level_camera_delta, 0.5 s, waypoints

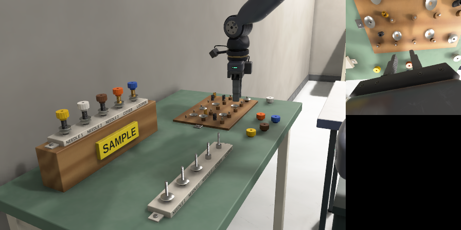R 194 331 1051, 0 100 0, 32 0 95, 35. Base. Camera 410, -2 35 94, 100 5 0

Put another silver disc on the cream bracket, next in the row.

R561524637501500500500 B500500500
